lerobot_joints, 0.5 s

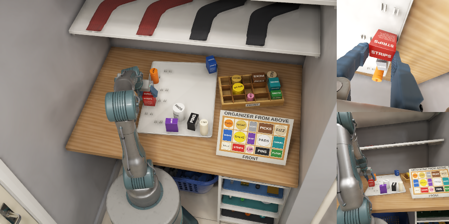R joints -20 2 124 -9 32 19, 482 143 79, 37 5 -93, -13 99 0, 56. Torso joints 12. Base. Camera -626 -467 1526, 56 25 -79, 29 -95 -9
{"j1.pos": -20.1, "j2.pos": 2.4, "j3.pos": 124.3, "j4.pos": -8.9, "j5.pos": 32.0, "j6.pos": 19.4, "grip.pos": 62, "t1.pos": 12.1, "forward.pos": 0.0, "left.pos": 0.0, "turn_left.pos": 0.0}

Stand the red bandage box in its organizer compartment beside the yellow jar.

{"j1.pos": -18.9, "j2.pos": 0.9, "j3.pos": 122.6, "j4.pos": -7.4, "j5.pos": 35.1, "j6.pos": 16.7, "grip.pos": 58, "t1.pos": 12.1, "forward.pos": 0.2, "left.pos": 0.0, "turn_left.pos": 0.0}
